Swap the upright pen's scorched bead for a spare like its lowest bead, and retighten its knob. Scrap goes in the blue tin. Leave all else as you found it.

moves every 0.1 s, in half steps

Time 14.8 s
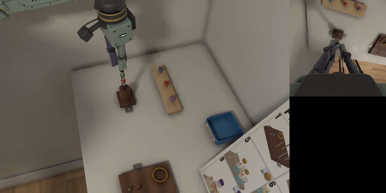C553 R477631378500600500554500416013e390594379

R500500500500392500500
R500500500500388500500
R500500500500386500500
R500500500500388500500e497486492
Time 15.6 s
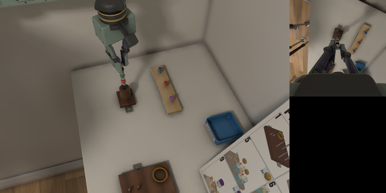C553 R477631378500600500579500561013e388586376

R500500500500390500500e499498498
R500500500500388500500e501504502
R500500500500388500500e500500500
R500500500500388500500e501504502
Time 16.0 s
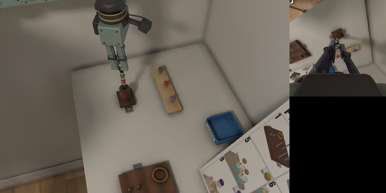C553 R477631378500600500508500600013e389586376

R500500500500388500500
R500500500500388500500e501502502
R500500500499390498500e498502501
R500500500499388498500e499508503
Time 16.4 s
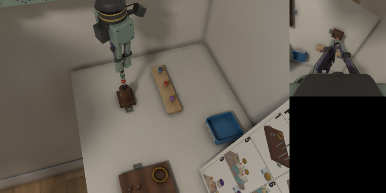C553 R477631378500600500432500574013e388586376

R500500500500386500500e499498498
R500500500500386500500e501504502
R500500500500390500500e500498500
R500500500500386500500e501504502
